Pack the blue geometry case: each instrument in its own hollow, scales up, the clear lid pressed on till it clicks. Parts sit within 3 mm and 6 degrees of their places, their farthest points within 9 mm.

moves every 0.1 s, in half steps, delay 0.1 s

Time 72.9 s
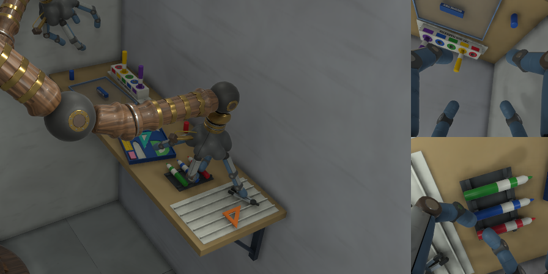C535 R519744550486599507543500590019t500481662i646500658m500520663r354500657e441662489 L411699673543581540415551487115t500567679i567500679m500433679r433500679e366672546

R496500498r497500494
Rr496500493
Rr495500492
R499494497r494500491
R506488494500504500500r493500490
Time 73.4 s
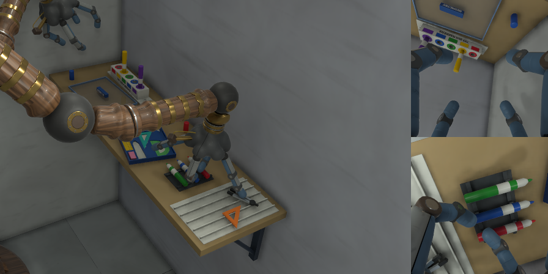C535 R519744550485599507543500590019t500481662i646500658m500520663r353500656e442662489 L411699673543581540415551487115t500567679i567500679m500433679r433500679e366672546

R523482487499510497500r493500491
R539480478498518495500r500500499
R558482468497526489500r503500503
R574486460497534485500r503500503
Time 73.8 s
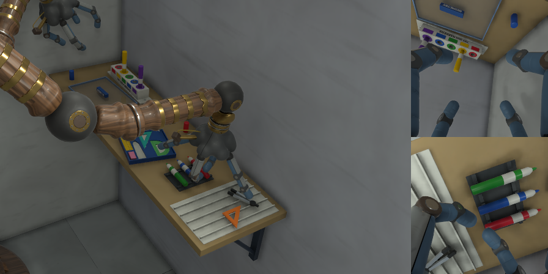C535 R526741546489599507552499585019t500481662i646500658m500520663r352500656e444660488 L411699673543581540415551487115t500567679i567500679m500433679r433500679e366672546

R582492453498538483500
R585498452500540482500r497500497
R575504456500536484500r497500497
R562508465500530487500
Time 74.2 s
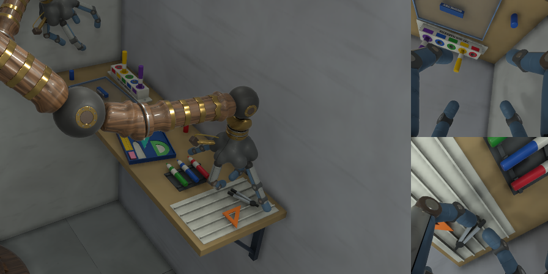C535 R545740536502600508574493567019t500481662i646500658m500520663r356500659e450655487 L411699673543581540415551487115t500567679i567500679m500433679r433500679e366672546

R542510477501520489500
R523510487500512491500
R507506495
R499502497
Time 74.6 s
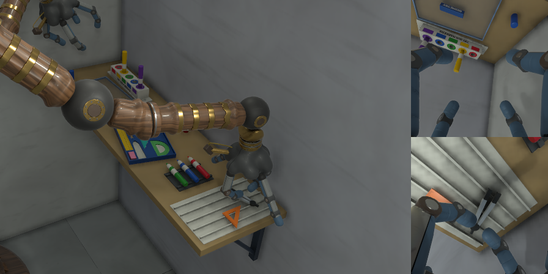C535 R554743531509599507582488556019t500481662i646500658m500520663r356500660e452652487 L411699673543581540415551487115t500567679i567500679m500433679r433500679e366672546

hold
hold
hold
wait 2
R494496503
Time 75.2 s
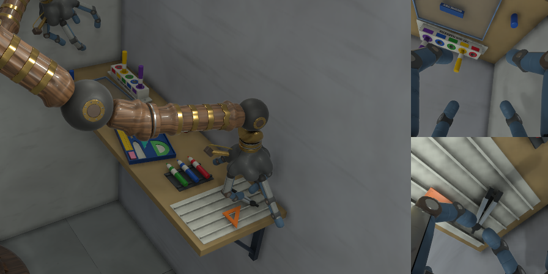C535 R554743531510599507582488556019t500481662i646500658m500520663r356500660e452652487 L411699673543581540415551487115t500567679i567500679m500433679r433500679e366672546

hold
hold
hold
R499498502500496500500
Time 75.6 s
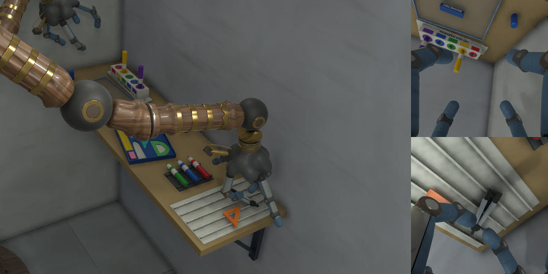C535 R554743532510599507582488556019t500481662i646500658m500520663r356500660e451653487 L411699673543581540415551487115t500567679i567500679m500433679r433500679e366672546

R502498501503490499500
R502502501503486499500
R502506501503484499500
R501510503503488499500
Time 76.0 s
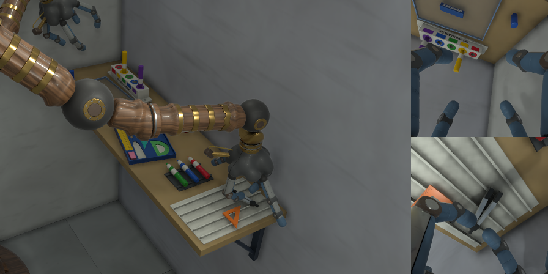C535 R555744532510599509577487563019t500481662i646500658m500520663r356500660e453651488 L411699673543581540415551487115t500567679i567500679m500433679r433500679e366672546

R499514502500494500500
R497514501500498500500
R496512500
R496508500
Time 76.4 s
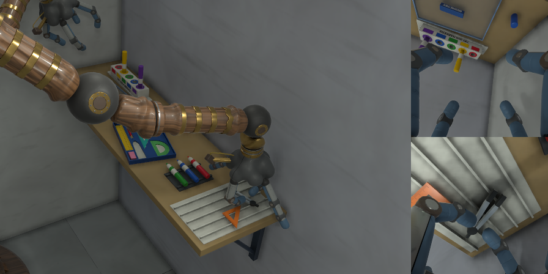C535 R555748532509599510574486566019t500481662i646500658m500520663r356500660e454649490 L411699673543581540415551487115t500567679i567500679m500433679r433500679e366672546

hold
hold
R496498498t500502501m500497500r498500498
Rt500504501m500495500
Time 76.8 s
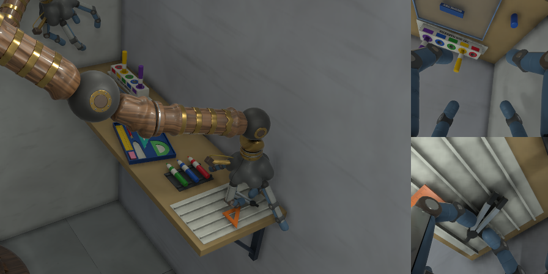C535 R555749532509599510574486566019t500481662i646500658m500520663r356500660e455648490 L411699673543581540415551487115t500567679i567500679m500433679r433500679e366672546

Rt500505500m500495500
Rt500506500m500495500
Rt500502498i499500501m500497497
Ri496500504r501500500
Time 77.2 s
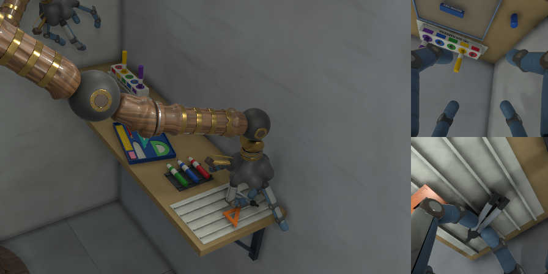C535 R555749532509599511574486566012t500485664i646500658m500517664r357500661e455648490 L411699673543581540415551487115t500567679i567500679m500433679r433500679e366672546

Ri494500505r502500502
Rr502500502
Ri497500503m500498499
Rr501500500
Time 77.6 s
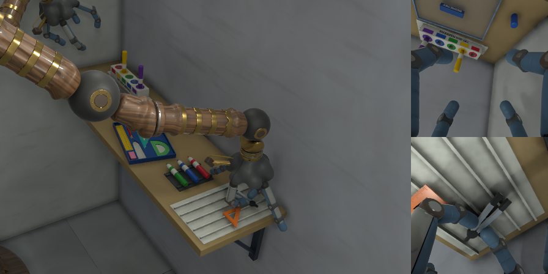C535 R555749532509599510574486566012t500484663i637500665m500516662r361500664e455648490 L411699673543581540415551487115t500567679i567500679m500433679r433500679e366672546

hold
hold
R495486502500498500500i499500501r505500504
R492474502500496500500
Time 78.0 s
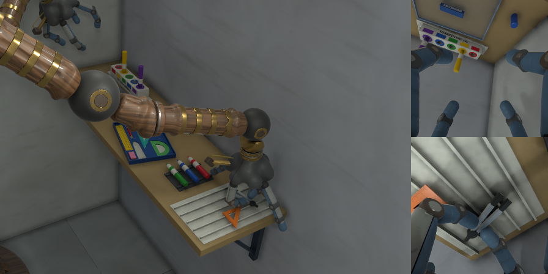C535 R555749532509599511574486566012t500485662i639500664m500516662r363500664e454648490 L411699673543581540415551487115t500567679i567500679m500433679r433500679e366672546

R478460507498488499500r505500504
R463450514496476498500r502500501
R445448523495460497500r499500499
R429450530495448497500r500500499e464538474
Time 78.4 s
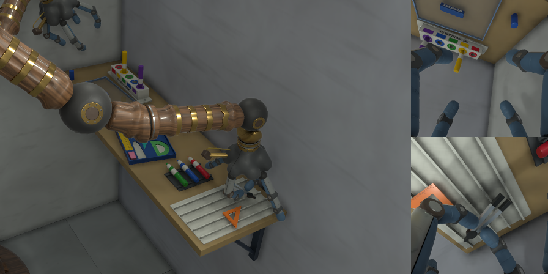C535 R550740534509599510564486576011t500485662i637500665m500516662r368500668e447658484 L411699673543581540415551487115t500567679i567500679m500433679r433500679e366672546

R419460536495440497500r501500500e465534477
R416468539492436498500e469530486
R414476542492434498500
R417482544494434499500
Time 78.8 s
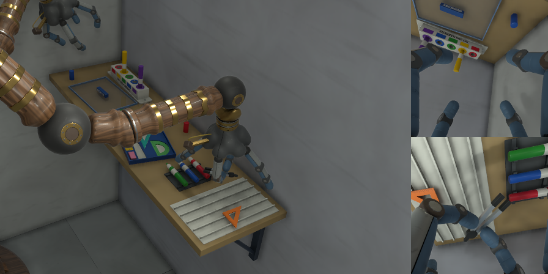C535 R533732542508599509523490597011t500485662i637500665m500516662r369500668e438667479 L411699673543581540415551487115t500567679i567500679m500433679r433500679e366672546

R416486546494432499500
R416488546494432499500
R418492547494432499500m501497499
R419496550493432501500
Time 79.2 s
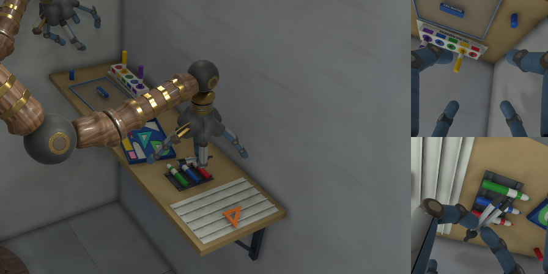C535 R515729552506600507472495596011t500485662i637500665m500516662r369500668e432671478 L411699673543581540415551487115t500567679i567500679m500433679r433500679e366672546

R423498550495432502500
R425500551496432500500m500497498
R425504551496432500500t500502500
R424508552497430501500e505496507
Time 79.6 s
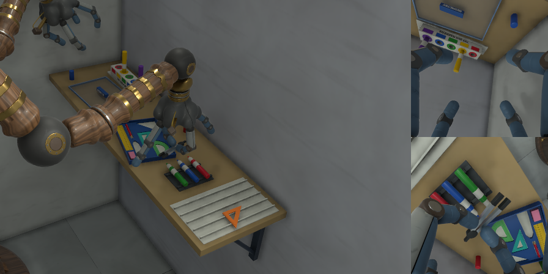C535 R498729563503600505427499568011t500485662i637500665m500515663r369500668e430673479 L411699673543581540415551487115t500567679i567500679m500433679r433500679e366672546

R428514554497432501500
R431518554497432501500
R435524554497434501500
R441532550497440501500
